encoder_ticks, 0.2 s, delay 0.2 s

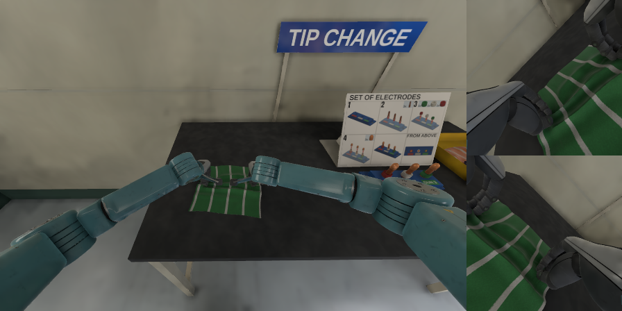R joints 70 24 -85 94 27 -76 78, 553 -76 18, 2 0 -100, 100 -5 2, 0, tips 15 45 122, 21 54 124, 4 53 123. L joints 54 25 -61 95 20 -76 56, 561 104 17, 2 0 -100, -100 4 -2, 0, tips 15 -41 123, 21 -55 125, 4 -55 124. Torso joints 295. Base. Head 0 43. Camera 156 0 535, 73 0 -68, 0 -100 0
2848,2320,1086,3118,2361,1182,2941,0,15,45,122,21,54,124,4,53,123,2663,2331,1351,3130,2278,1181,2687,0,15,-41,123,21,-55,125,4,-55,124,295,0,0,2048,2047,2537

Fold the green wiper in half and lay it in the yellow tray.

2867,2325,1095,3140,2378,1160,2937,0,15,41,125,21,54,126,4,52,125,2677,2332,1361,3152,2290,1151,2683,0,16,-48,120,20,-49,123,5,-53,123,295,0,0,2048,2047,2537
